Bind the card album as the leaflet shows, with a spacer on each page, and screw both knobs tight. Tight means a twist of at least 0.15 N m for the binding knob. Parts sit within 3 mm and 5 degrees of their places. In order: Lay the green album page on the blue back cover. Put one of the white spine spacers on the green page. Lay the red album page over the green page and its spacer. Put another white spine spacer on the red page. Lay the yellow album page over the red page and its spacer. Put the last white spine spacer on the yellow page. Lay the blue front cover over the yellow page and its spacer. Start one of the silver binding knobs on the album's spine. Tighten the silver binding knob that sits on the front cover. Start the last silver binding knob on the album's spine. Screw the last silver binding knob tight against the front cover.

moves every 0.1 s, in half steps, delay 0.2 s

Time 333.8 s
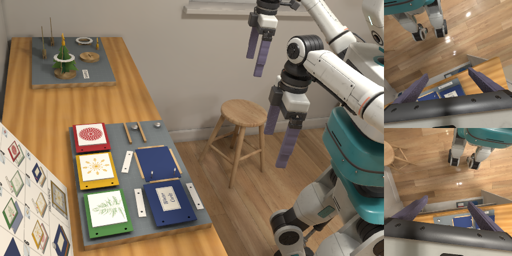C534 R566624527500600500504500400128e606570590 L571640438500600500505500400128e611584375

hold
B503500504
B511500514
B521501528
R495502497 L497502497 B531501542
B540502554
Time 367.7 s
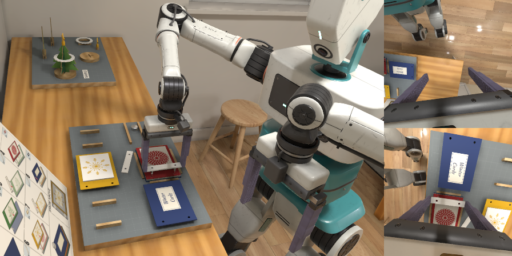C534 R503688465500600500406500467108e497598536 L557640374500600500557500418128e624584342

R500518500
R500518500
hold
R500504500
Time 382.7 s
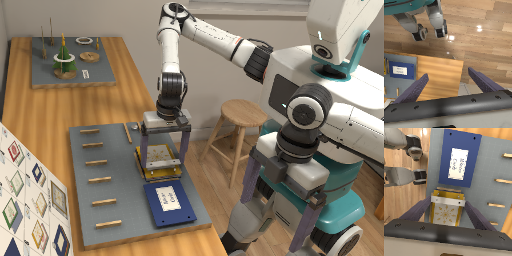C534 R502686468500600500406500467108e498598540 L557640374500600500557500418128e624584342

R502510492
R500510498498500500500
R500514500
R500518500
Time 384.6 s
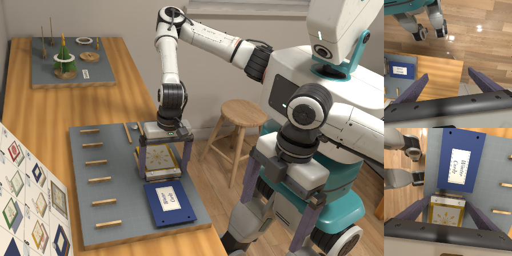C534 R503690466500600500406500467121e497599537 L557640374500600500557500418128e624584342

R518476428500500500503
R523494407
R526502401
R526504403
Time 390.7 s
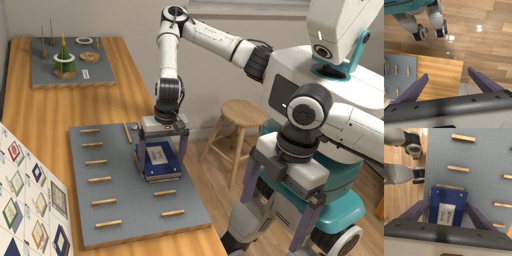C534 R501692472500600500406500467111e499601543 L557640374500600500557500418128e624584342

hold
hold
R500502500500500500513
hold
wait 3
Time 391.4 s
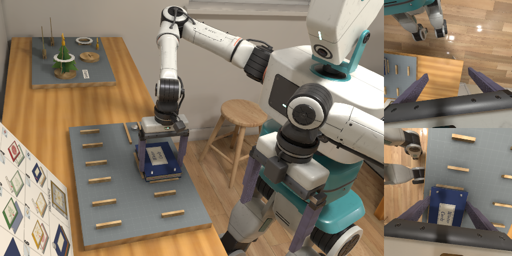C534 R501692472500600500406500467112e499601543 L557640374500600500557500418128e624584342

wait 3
R500472502
R499448512500498500484e514482520
R494454544500484500500
R491476578500470500468
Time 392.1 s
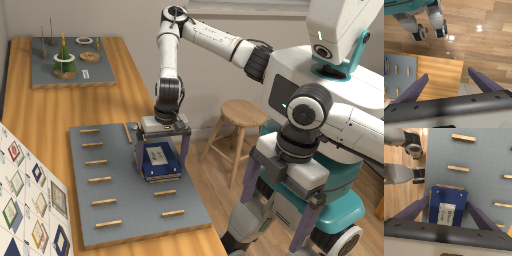C534 R501690472500600500406500467124e499601544 L557640374500600500557500418128e624584342

R488494600500464500500
R487502606500462500468
R487504606502462500500
R485504605502462500484
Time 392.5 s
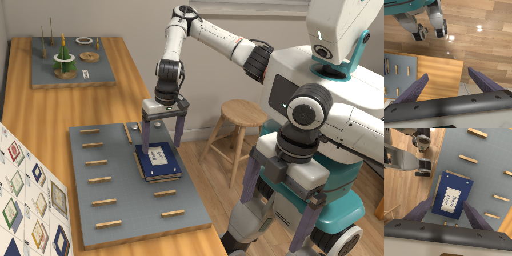C534 R498684490500600499415499447082e514609566 L557640375500600500557500418128e624584342

R484504607502462500500
R486504608502462500487
R486504601504464501500
R486502591504468501492e565536523
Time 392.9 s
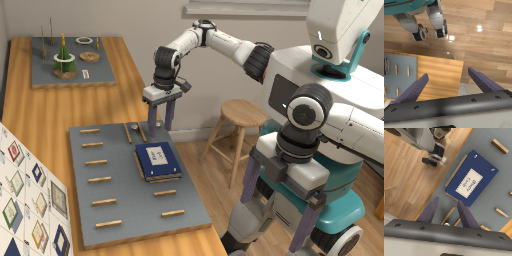C534 R496684509500600498431499427060e529620578 L557640374500600500557500418128e624584342

R490502574504474501500e550522515
R492502554502482500500e534502512
R495502534502488500500
R496500518
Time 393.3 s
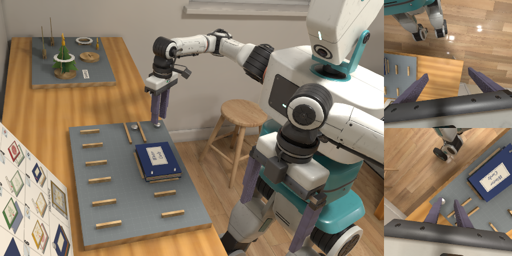C534 R494685528500600499451499413038e544629584 L557640374500600500557500418128e624584342

R498500508502498500500
hold
hold
hold
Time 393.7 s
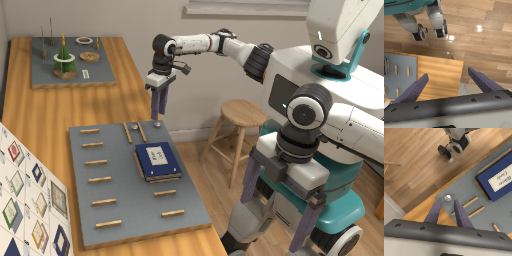C534 R493685534500600500456500410038e547628585 L557640374500600500557500418128e624584342

hold
R500518500
R502536498500498500500
R502542500
R500538500
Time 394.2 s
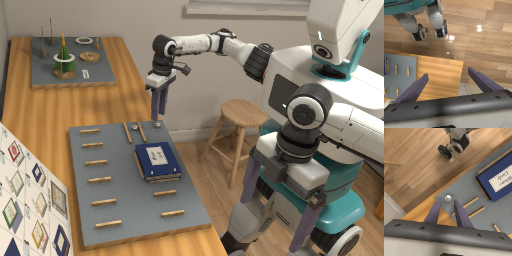C534 R493687533500600500456500410038e547628585 L557640374500600500557500418128e624584342

R500528500e504502501
R500518500e500506498
R500510500
hold
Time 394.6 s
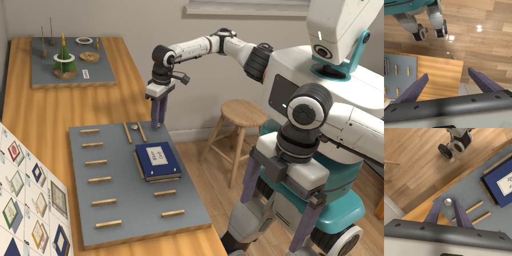C534 R493695533500600500457500410038e548628585 L557640374500600500557500418128e624584342

hold
R500498500500500500478
hold
hold
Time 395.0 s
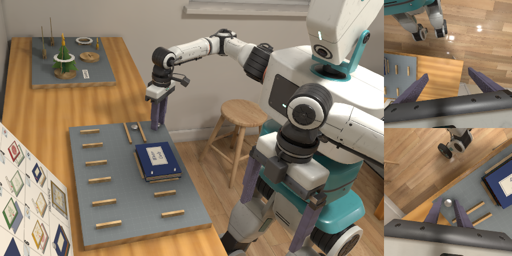C534 R493696533500600500457500410038e548628585 L557640374500600500557500418128e624584342

hold
hold
R500500500500500500492
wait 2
R500474500
R499448496500498500500
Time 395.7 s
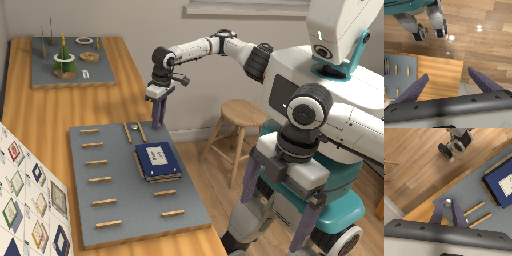C534 R493696533500600500457500410024e548628585 L557640374500600500557500418128e624584342

R501442478500488500500
R500450455500476500500
R498472426500460498500e433478479
R498494407500448498500
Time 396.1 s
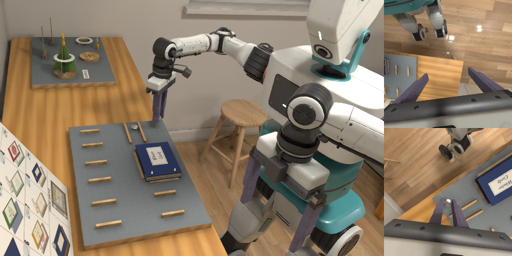C534 R493686530499600500462500407024e546627585 L557640374500600500557500418128e624584342

R498502399500444500500
R500504398498444500500
R501504396498444500500
R498504397498444500500
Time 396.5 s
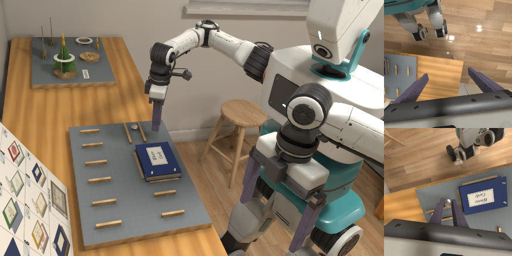C534 R493684510500600501500501400024e529619578 L557640374500600500557500418128e624584342

R498504397498444500500
R498502397498444500500
R498502397498444500500e438460408
R500504400498444500500e449464409
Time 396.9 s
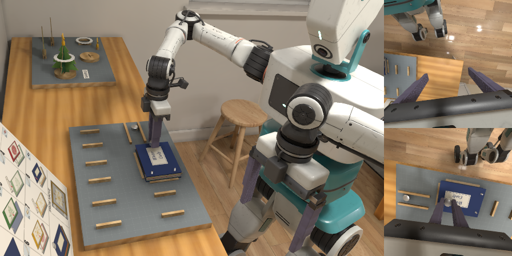C534 R493685485500600501546501411024e506606557 L557640374500600500557500418128e624584342

R498502409498450502500
R499502422498458500500
R499502438498466500500
R499502457498476500500
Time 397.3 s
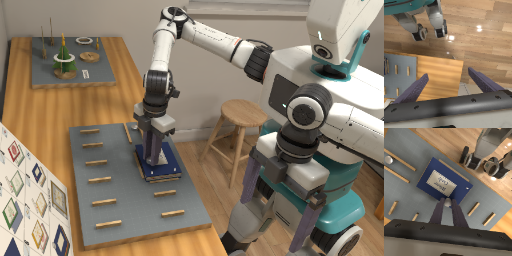C534 R492685465500600501576500435024e497601538 L557640374500600500557500418128e624584342

R498500473498486502500
R499500487
R499500496500498500500
R500500500
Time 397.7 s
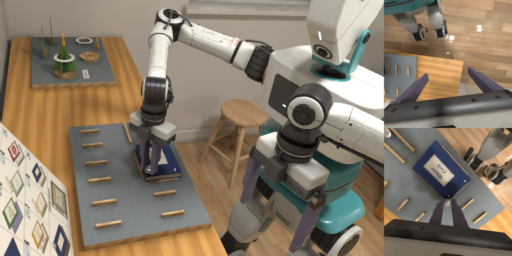C534 R492686459500600500583500445024e495600532 L557640374500600500557500418128e624584342

hold
hold
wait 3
R508504512
R514506521
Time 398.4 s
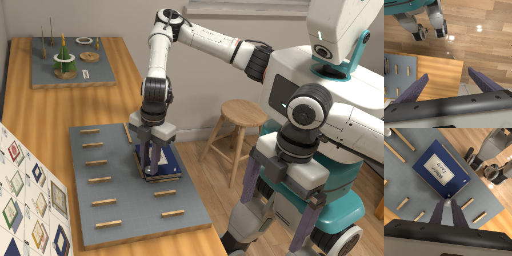C534 R492686459500600500583500445024e495600531 L557640374500600500557500418128e624584342

R513508517
R506510510
R503512505
R500510500
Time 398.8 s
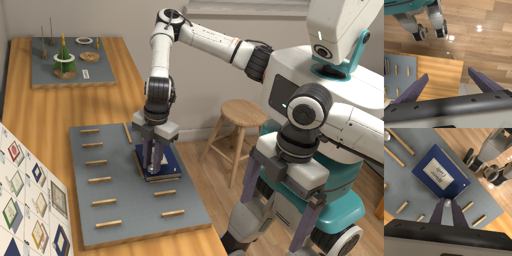C534 R495687462500600500583500445024e496601535 L557640375500600500557500418128e624584342

R500508500
R500508500
R500506500
hold
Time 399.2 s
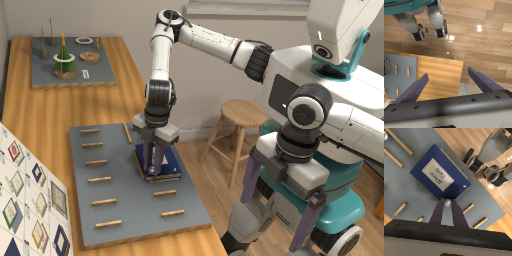C534 R495689462500600500583500445024e495602534 L557640374500600500557500418128e624584342

hold
R500502500500546500500e500494498
R500502500500592500500
R500502500500612500500
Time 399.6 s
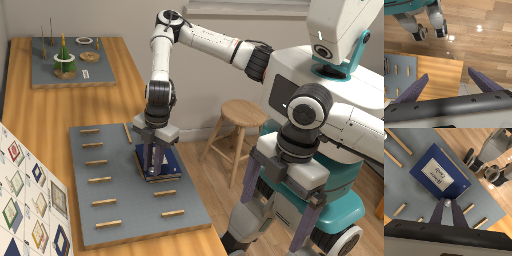C534 R495689462500600500576500435024e495602534 L557640374500600500557500418128e624584342

R500502500500612500500e500498500
R500502500500612500500
R500502500500612500500
R500502500500612500500e500494498
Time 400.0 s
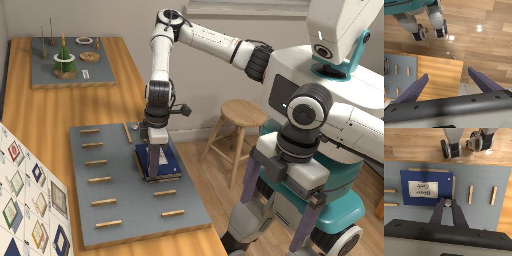C534 R495689462500600500502500400024e495601534 L557640374500600500557500418128e624584342

R500504500500612500500
R500504500500612500500
R500504500500612500500e500498498
R500504500500612500500
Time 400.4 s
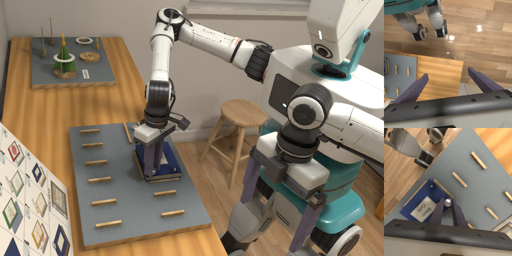C534 R495689462500600500435500424024e495601534 L557640374500600500557500418128e624584342

R500504500500612500500
R500504500500612500500e500496498
R500504500500612500500
R500504500500612500500
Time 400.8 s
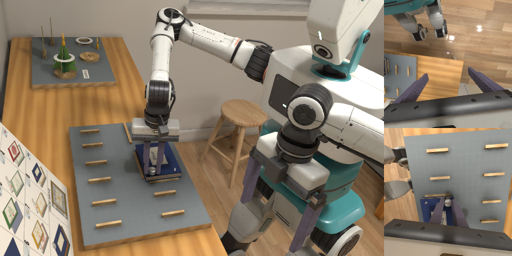C534 R495690462500600500400500498024e496600534 L557640374500600500557500418128e624584342

R500504500500612500500
R500504500500612500500e499496494
R500504500500612500500
R500504500500612500500
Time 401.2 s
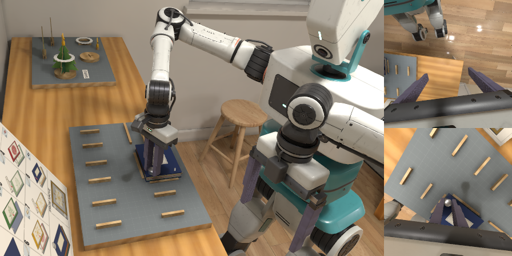C534 R495690462500600500432500573024e496600534 L557640374500600500557500418128e624584342

R500504500500610500500e501494496
R500504500500610500500
R500504500500612500500
R500504500500612500500
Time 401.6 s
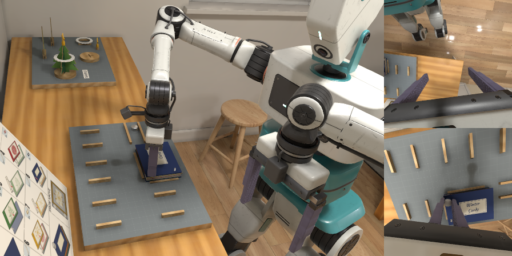C534 R495690462500600500508500600024e496599534 L557640374500600500557500418128e624584342

R500504500500612500500e499494494
R500504500500612500500
R500504500500604500510
R500504500500566500508
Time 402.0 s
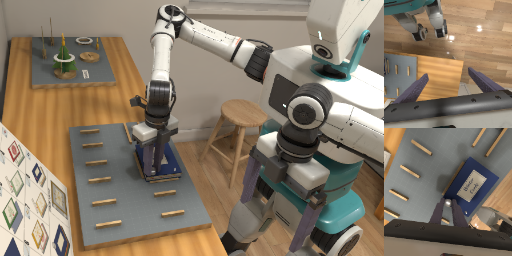C534 R495690462500600500580500561024e496598533 L557640374500600500557500418128e624584342

R500504500500524500500
hold
hold
hold
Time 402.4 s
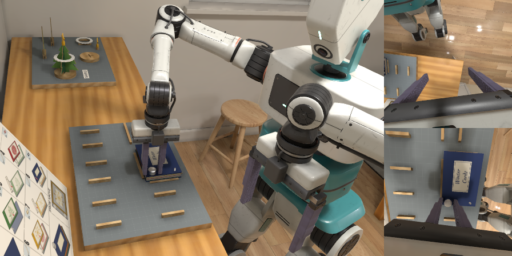C534 R495690462500600500597500525032e496598533 L557640374500600500557500418128e624584342

hold
hold
R500500500500454500500e502494502
R500500500500408500500
R500498500500392500500
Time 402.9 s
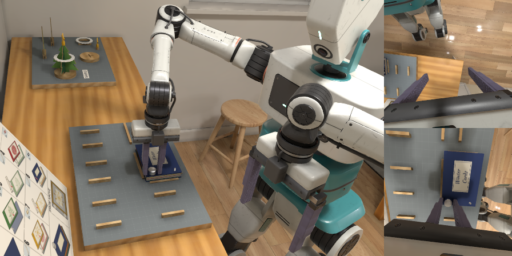C534 R495690462500600500593500538032e496597533 L557640374500600500557500418128e624584342

R500498500500392500500
R500500500500390500500e500502502
R500502500500390500500
R500500500500390500500
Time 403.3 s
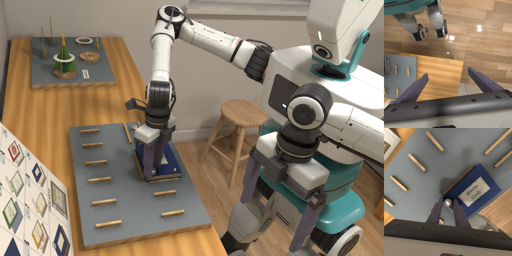C534 R495690462500600500536500593032e496599533 L557640374500600500557500418128e624584342

R500500500500390500500e500502500
R500500500500390500500
R500500500500390500500
R500500500500390500500
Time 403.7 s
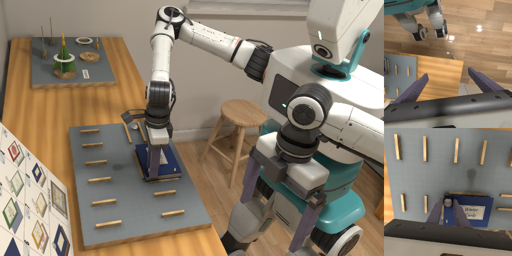C534 R495690462500600500456500590032e496599533 L557640374500600500557500418128e624584342

R500500500500390500500e500500500
R500500500500390500500
R500500500500388500500
R500500500500390500500e500502500
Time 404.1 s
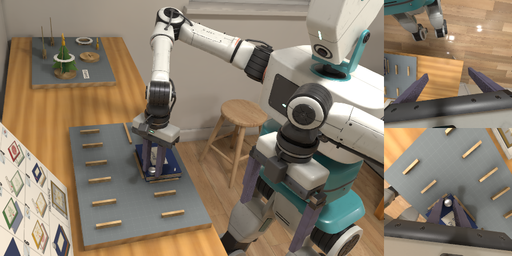C534 R495690462500600500408500538032e496600534 L557640374500600500557500418128e624584342

R500500500500390500500
R500500500500390500500
R500500500500390498500e500500500
R500500500500390500500
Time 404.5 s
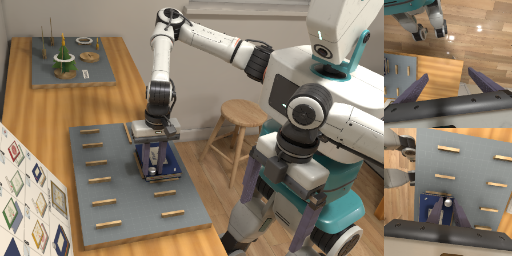C534 R495690462500600500409500458032e496600534 L557640374500600500557500418128e624584342

R500500500500390500500
R500500500500390500500
R500500500500390500500e500498500
R500500500500390500500
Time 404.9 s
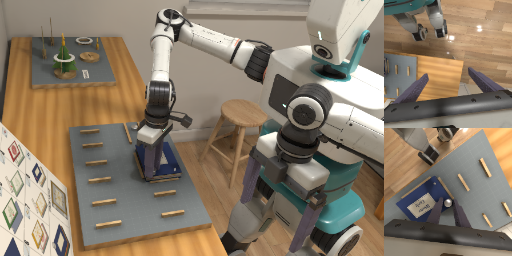C534 R495690462500600500470500405032e496601534 L557640374500600500557500418128e624584342

R500500500500390500500
R500502500500390500500
R500500500500390500500e500498500
R500500500500390500500
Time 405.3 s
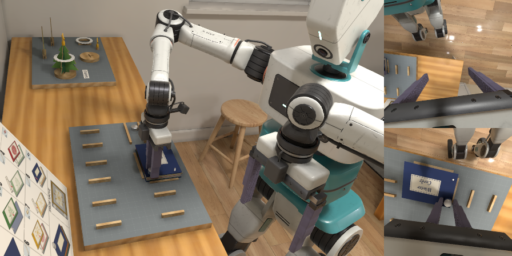C534 R495690462500600500558499419032e495602535 L557640374500600500557500418128e624584342

R500500500500396502485
R500500500500436502500
R500500500500478500500
hold
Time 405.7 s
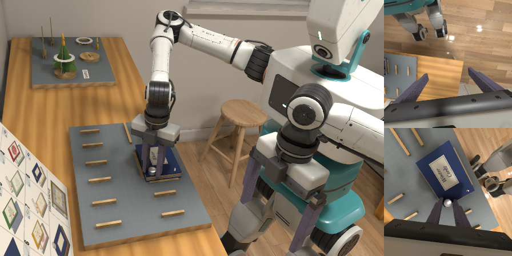C534 R495690462500600500597500474024e495603535 L557640374500600500557500418128e624584342

R500500500500508500500
R500500500500550500492e500492498
R500500500500594500500
R500500500500614500500
